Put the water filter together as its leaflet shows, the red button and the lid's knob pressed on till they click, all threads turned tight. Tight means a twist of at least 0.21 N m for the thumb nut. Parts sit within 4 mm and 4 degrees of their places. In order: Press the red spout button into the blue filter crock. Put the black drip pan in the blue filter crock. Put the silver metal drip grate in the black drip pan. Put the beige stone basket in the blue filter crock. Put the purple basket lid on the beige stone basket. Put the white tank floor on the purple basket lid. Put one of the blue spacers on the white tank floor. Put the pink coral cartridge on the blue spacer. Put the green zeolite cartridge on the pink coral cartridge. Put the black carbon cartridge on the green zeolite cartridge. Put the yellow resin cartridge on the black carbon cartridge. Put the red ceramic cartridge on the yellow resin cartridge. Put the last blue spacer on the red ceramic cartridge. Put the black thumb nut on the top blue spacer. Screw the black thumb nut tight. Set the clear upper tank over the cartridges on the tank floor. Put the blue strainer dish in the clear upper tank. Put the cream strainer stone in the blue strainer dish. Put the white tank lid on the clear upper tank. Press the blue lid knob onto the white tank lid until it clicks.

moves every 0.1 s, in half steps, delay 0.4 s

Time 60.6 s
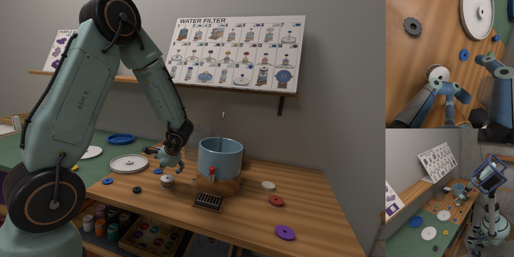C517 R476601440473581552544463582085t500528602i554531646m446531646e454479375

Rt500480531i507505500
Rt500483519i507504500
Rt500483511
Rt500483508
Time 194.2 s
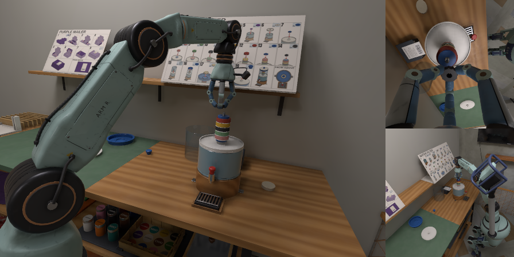C517 R528532444500600500407500462024t500480646i517510645m483509646e468489385

R527510491500500494500
R522514490501500496500
R513518495
R506518498501500497500i477483484
R502516499
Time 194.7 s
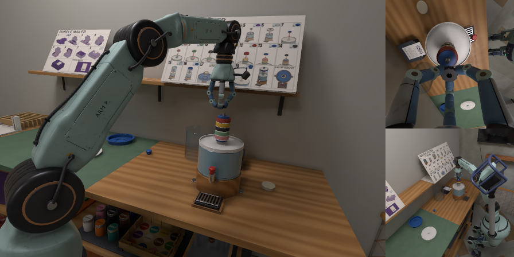C517 R530533443502600500407502462024t500480646i517510645m483509646e468489385

hold
hold
hold
R502500499500506500500
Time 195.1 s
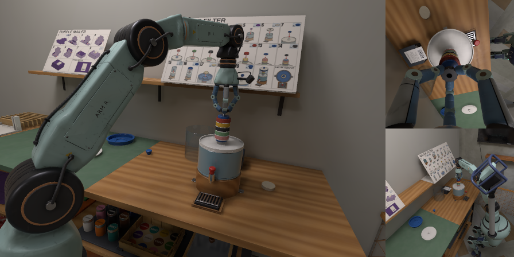C517 R532536443504600501408504462024t500480646i517510645m483510646e468489384

R502502499499514498500
R502502499499528498500
R500502500498548501500
R500504500498576501500
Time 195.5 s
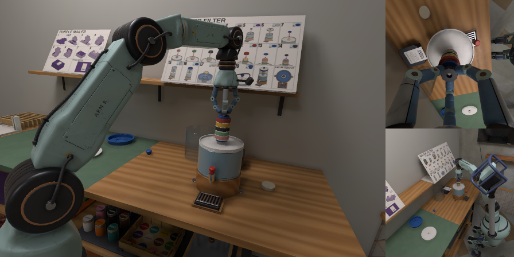C517 R532537442504600501407504463024t500480646i517510645m483510646e467488384

R500504500500600500500
R500504500500610500500
R500504500498612501500
R500502500498610501500i477483484m523482483
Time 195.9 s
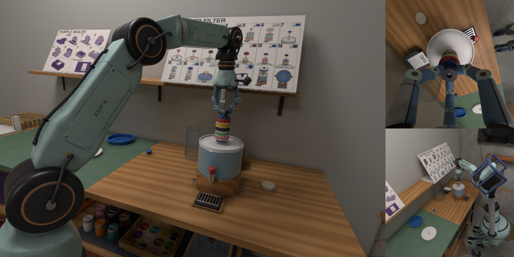C517 R532537443504600499401504490024t500480646i517509645m483510645e468489384

R500502500498614501500
R500502500498614501500
R500502500498612501500
R498502501498610501500
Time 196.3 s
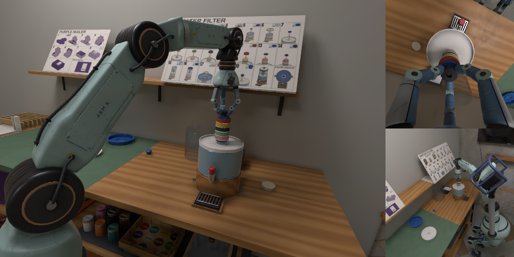C517 R532537443502600497425504566024t500479646i517509645m483510645e469491386

R498502501498610501500
R498502501500612500500
R498502501500610500500
R498502501500612500500
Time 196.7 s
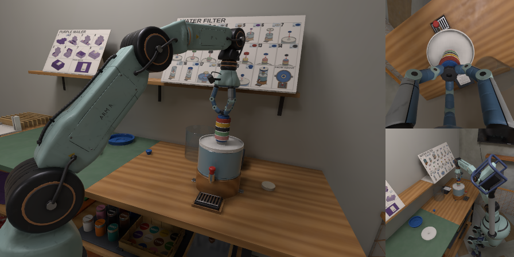C517 R532538443499600496500504600024t500479646i518509645m483509645e472493387

R498502501500610500500
R497502503500612500500
R497502503498612501500
R497502503500612500500i478484485m522481484
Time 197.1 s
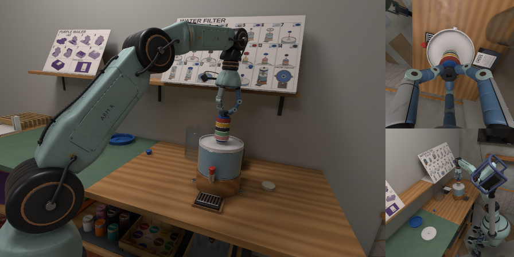C517 R533538443497600499574503567024t500479646i518509645m483509645e472493386

R499502503500614500500
R499502503500612500500
R499502504500612500500
R499502504500612500500
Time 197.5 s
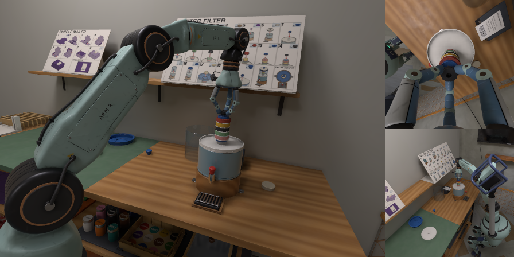C517 R533538443497600501599503488024t500479646i517509645m483509645e471491385

R499502504499614498500
R499502504499612498500t500523488
R499502504500610500500
R501502504500610500500
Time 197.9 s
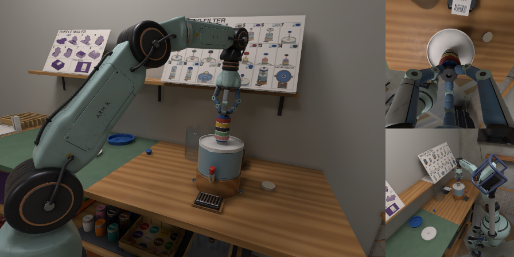C517 R533538442499600504557504418024t500479646i517509645m483509645e469489384

R501502502499606498500
R501502502499566498500
hold
R503500503500504500500
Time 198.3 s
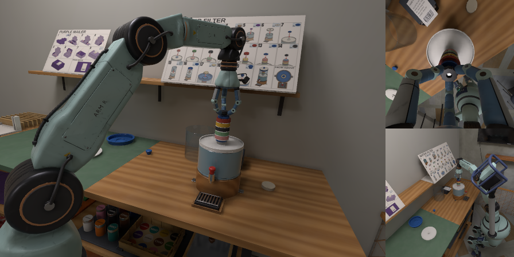C517 R532538442502600503477504403024t500479646i517509645m483509645e468488383

hold
hold
R503500503498500501500t500518491i483487490m518486489
R503500503499498503500t500506497i494495497m506495497
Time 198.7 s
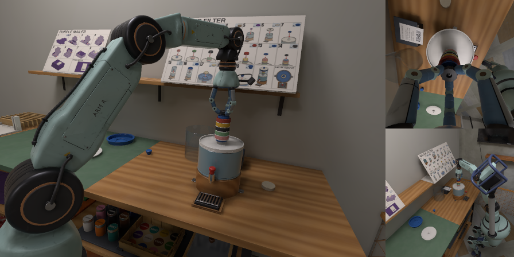C517 R532538442504600502441504419024t500479646i517509645m483509645e467488383

R501498504499498503500t500499500i501500500m499500500
R501498502499496503500t500497500i502501500m497501500
R501498502497494503500t500495500i504502500m496502500
R501496502497490503500t500493500i506503500m494503500
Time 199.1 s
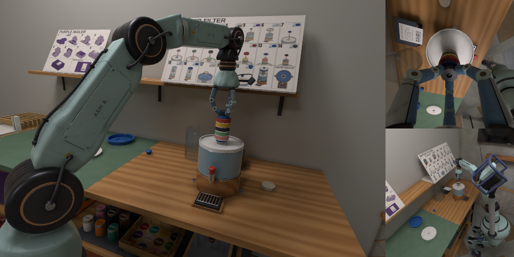C517 R532538442503600502441503419025t500479646i518510646m482510646e468489384

R499498503499474503500i506503500m495503500
R500500500501452502500i504502500
R500500500502424499500m498501501
R500500500502400499500
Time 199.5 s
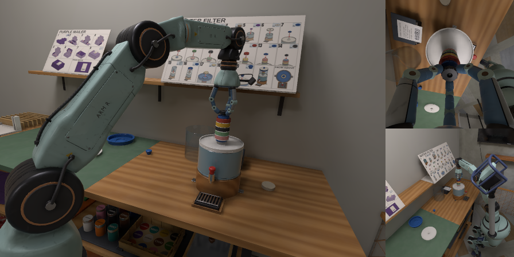C517 R532537443500600500445500417035t500474646i522512646m478512646e470490385

R500500500500388500500i500500501
R500500500501390502500
R500500500501386502500
R500500500500388500500
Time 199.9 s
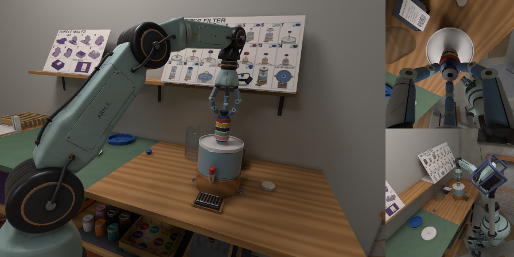C517 R532537443500600500498500400043t500471646i526514646m474514647e470490385

R500500500502386499500
R500500500503386501500
R500500500501388502500
R500500500500386500500
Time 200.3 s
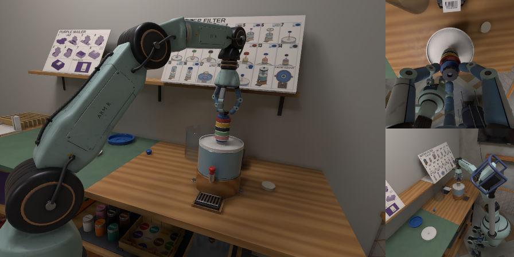C517 R532537443500600500574500433043t500471646i526514647m474514647e470490385

R500500500500386500500
R500500500501386502500
R500502500501390502500
R500500500500388500500
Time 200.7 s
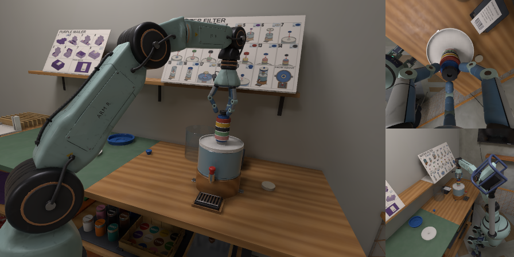C517 R532537443500600500599500513043t500471646i526514647m474514647e470490385

R500500500500386500500
R500500500501386502500
R500500500501386502500
R500500500502386499500
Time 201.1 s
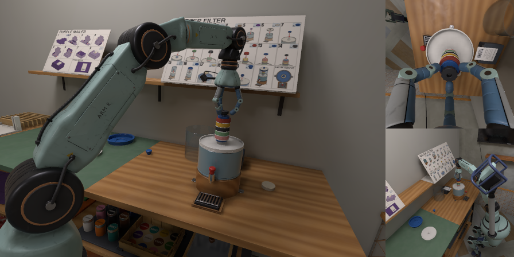C517 R532537443500600500554500584043t500471646i526514647m474514647e470490385

R500500500502386499500
R500500500500384500500
R500500500501386502500
R500500500501388502500
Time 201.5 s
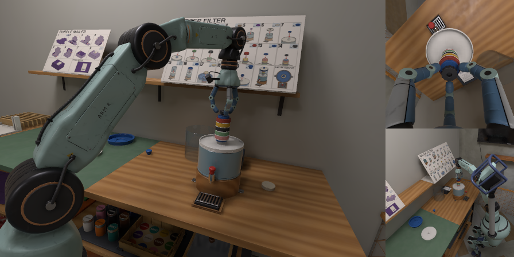C517 R532537443500600500471500596043t500471646i526514647m474514647e470490385

R500500500500386500500
R500500500502386499500
R500500500502386499500
R500500500500396500500
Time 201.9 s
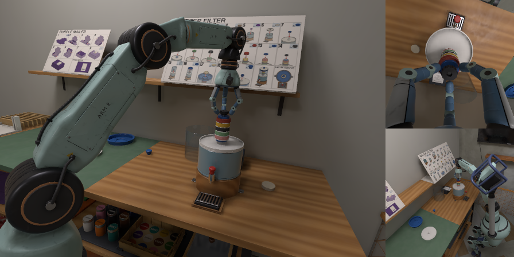C517 R532537443500600500408500539043t500471646i526514647m474514647e470491385

R500500500500434500500
hold
hold
R500500500500500500500
